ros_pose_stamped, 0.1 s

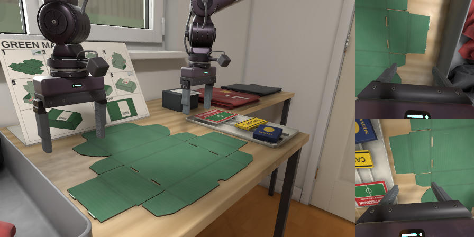R 519 -212 91, -1 0 -100, 0 100 0, 89. L 521 161 90, 0 0 -100, 0 100 0, 95. Base. Camera 78 354 276, 64 -70 -30, -73 -68 4
right_pose: {position: {x: 0.5187, y: -0.2116, z: 0.0905}, orientation: {x: -0.002, y: -1.000, z: 0.000, w: 0.003}}
right_gripper: {position: 0.0889}
left_pose: {position: {x: 0.5205, y: 0.1613, z: 0.0903}, orientation: {x: -0.002, y: -1.000, z: -0.001, w: 0.001}}
left_gripper: {position: 0.0947}
base: {forward: 0.0000, left: 0.0000, turn_left: 0.000}

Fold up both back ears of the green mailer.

right_pose: {position: {x: 0.5245, y: -0.2245, z: 0.0604}, orientation: {x: -0.002, y: -1.000, z: 0.000, w: 0.000}}
right_gripper: {position: 0.0561}
left_pose: {position: {x: 0.5259, y: 0.1484, z: 0.0600}, orientation: {x: 0.000, y: -1.000, z: -0.002, w: 0.002}}
left_gripper: {position: 0.0619}
base: {forward: 0.0001, left: -0.0003, turn_left: 0.000}
